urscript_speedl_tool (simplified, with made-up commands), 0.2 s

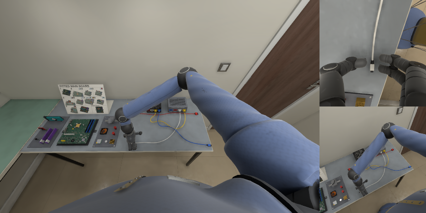R -215 877 331, 0 100 -3, 12 -3 -99, 28, tips 0 -26 159, 15 24 160, -15 25 160. Base. Camera 1699, 0 77 63, 100 0 0

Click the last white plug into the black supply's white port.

speedl(in_tool([-0.018, -0.001, 0.075, -0.01, 0.00, -0.06]), a=5)
rq_move(215)
set_thumb([0.000, 0.000, 0.000])
set_index([0.000, 0.000, 0.000])
set_middle([0.000, -0.007, 0.000])
set_base([0.000, 0.000, 0.00])
